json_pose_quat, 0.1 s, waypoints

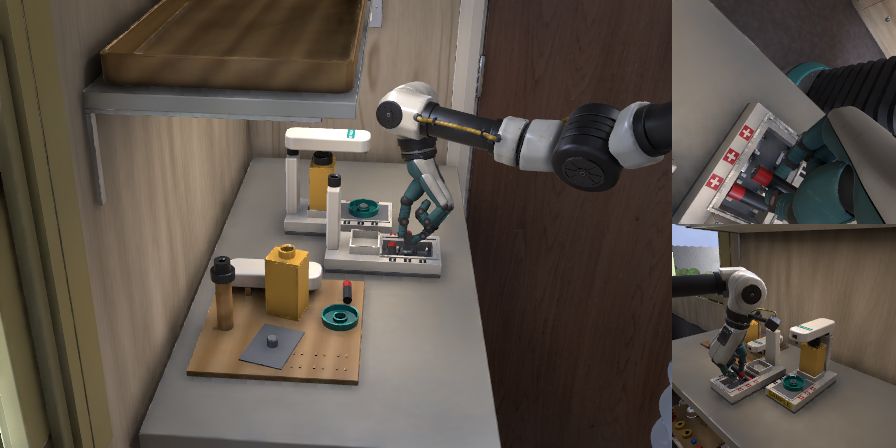R 438 -544 58, 44 20 -88, -90 12 -42, 2, tips 15 35 124, 16 59 125, 7 45 63, -11 42 56, -22 42 51. Base. Camera 490 676 715, 5 -88 -47, -100 -7 2
{"arm": {"position": [0.438, -0.544, 0.058], "rotation": [0.237, -0.658, 0.710, -0.078], "gripper": 0.002, "thumb": [0.015, 0.035, 0.124], "index": [0.016, 0.059, 0.125], "middle": [0.007, 0.045, 0.063], "ring": [-0.011, 0.042, 0.056], "little": [-0.022, 0.042, 0.051]}, "base": [0.000, 0.000, 0.000]}

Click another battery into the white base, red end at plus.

{"arm": {"position": [0.438, -0.546, 0.046], "rotation": [0.228, -0.662, 0.709, -0.085], "gripper": 0.001, "thumb": [0.017, 0.048, 0.120], "index": [0.017, 0.048, 0.121], "ring": [-0.010, 0.042, 0.056], "little": [-0.021, 0.041, 0.052]}, "base": [0.000, 0.001, 0.000]}
